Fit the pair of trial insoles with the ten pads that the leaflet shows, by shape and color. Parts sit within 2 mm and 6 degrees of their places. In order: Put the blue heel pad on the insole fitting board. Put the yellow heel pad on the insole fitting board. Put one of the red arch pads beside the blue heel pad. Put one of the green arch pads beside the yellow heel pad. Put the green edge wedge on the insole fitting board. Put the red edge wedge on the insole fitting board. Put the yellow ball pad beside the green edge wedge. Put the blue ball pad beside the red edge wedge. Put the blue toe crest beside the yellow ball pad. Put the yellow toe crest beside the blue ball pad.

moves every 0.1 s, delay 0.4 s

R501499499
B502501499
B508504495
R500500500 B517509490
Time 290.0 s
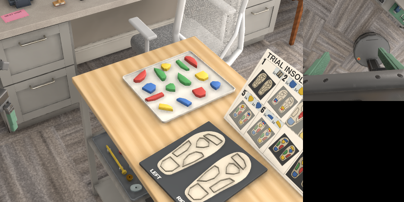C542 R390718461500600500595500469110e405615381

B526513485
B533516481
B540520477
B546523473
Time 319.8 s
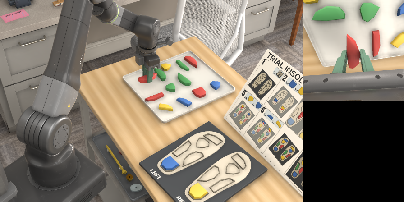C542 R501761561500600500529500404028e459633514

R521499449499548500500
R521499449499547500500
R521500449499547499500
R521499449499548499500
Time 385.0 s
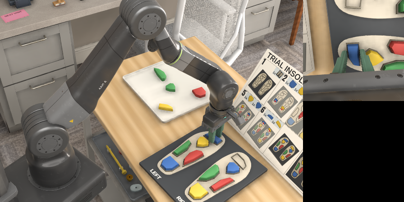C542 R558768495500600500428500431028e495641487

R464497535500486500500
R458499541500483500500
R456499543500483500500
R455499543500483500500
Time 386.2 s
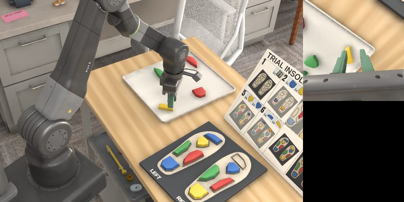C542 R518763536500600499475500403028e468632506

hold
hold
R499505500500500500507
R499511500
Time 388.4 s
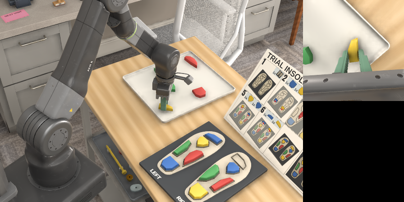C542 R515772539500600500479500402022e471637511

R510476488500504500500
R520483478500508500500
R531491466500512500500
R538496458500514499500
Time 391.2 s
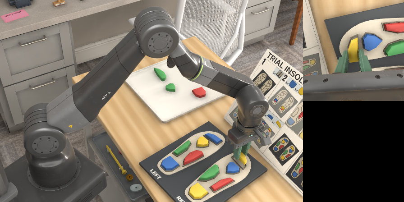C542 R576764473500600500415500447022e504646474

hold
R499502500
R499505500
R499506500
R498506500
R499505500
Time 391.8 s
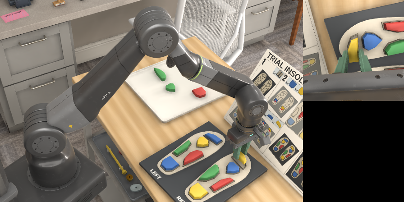C542 R575764473500600500415500447022e504646474

R499504500
R499503500
R498502500
hold
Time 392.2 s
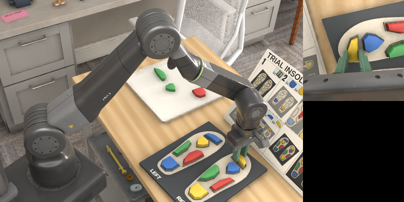C542 R575767473500600500415500447022e506647474

hold
R499499500
hold
R499499500500500500510
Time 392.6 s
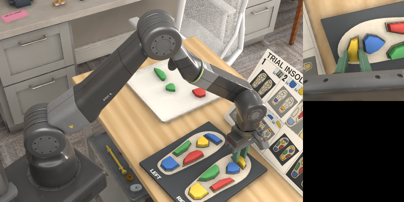C542 R575769473500600500415500447022e506648475

R499499500500500500506
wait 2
R498498500
R498492500
R499485500
R499477500
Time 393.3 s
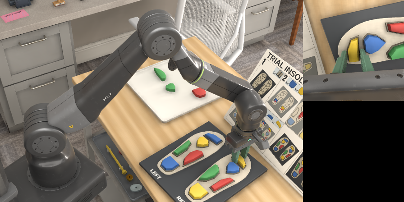C542 R575769473500600500415500447028e506648475

R499474500
R499482500
hold
hold
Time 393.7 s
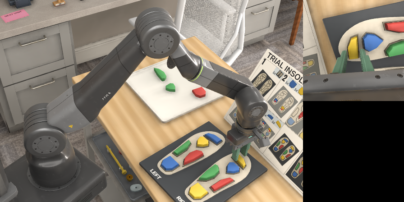C542 R575763473500600500415500447028e504645474

hold
hold
R494494500500500500540
R488487502500500500540
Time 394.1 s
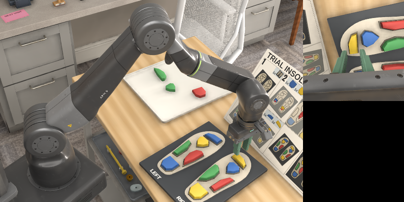C542 R575759473500600500415500447028e502643474

R473474505500500499540
R458463508500500500540
R447457509500500500540
R443457510500500500540
R445457510500500500530
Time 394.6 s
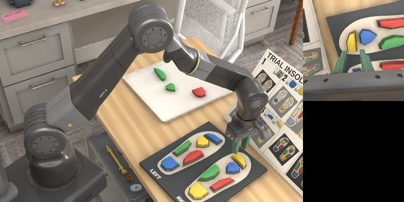C542 R572755474500600500415500447030e496638474

R452460509
R468471505
R483483502
R493493501
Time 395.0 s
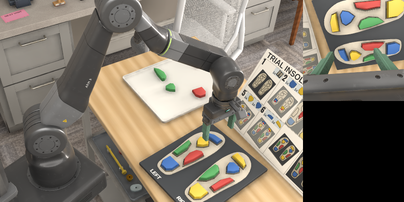C542 R549737478501600500416501446109e471621472

R498497501
hold
hold
hold
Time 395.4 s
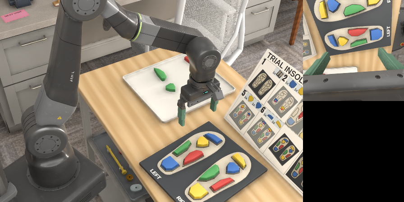C542 R537726480501600500416500446110e460617469

hold
hold
hold
hold
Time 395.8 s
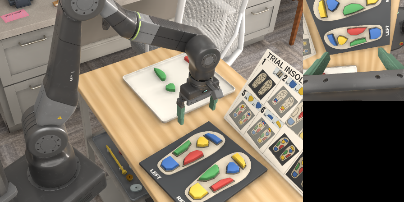C542 R537726480500600500416500446110e460617469

hold
hold
hold
hold
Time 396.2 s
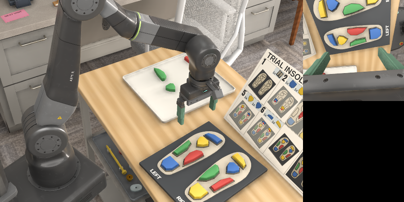C542 R537726480500600500416500446110e460617469

hold
hold
hold
hold
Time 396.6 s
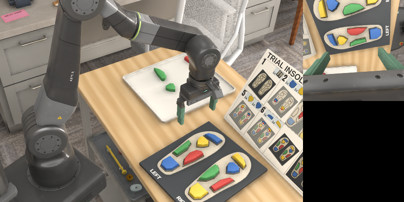C542 R537726480500600500416500446110e460617469

done
